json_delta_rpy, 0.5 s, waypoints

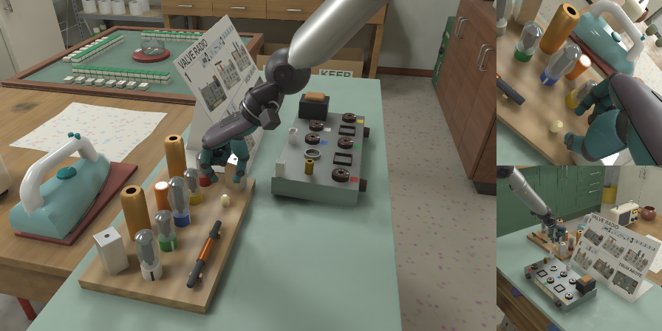R 672 -65 89, 0 0 -100, 98 18 0, 15, tips 15 26 124, 15 68 125, 6 43 74, -10 40 66, -21 39 60. Base. Camera 476 513 525, 21 -80 -56, -97 -24 -1

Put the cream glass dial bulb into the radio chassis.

{"arm": {"position": {"x": 0.6, "y": 7.0, "z": -34.9}, "rotation": {"roll": -0.1, "pitch": -0.3, "yaw": 3.7}, "thumb": {"thumb_x": 0.0, "thumb_y": 1.0, "thumb_z": 0.0}, "index": {"index_x": -0.2, "index_y": 0.4, "index_z": 0.8}, "middle": {"middle_x": -0.1, "middle_y": -0.1, "middle_z": 0.0}, "ring": {"ring_x": -0.1, "ring_y": 0.0, "ring_z": 0.1}, "little": {"little_x": 0.2, "little_y": 0.0, "little_z": 0.1}}}
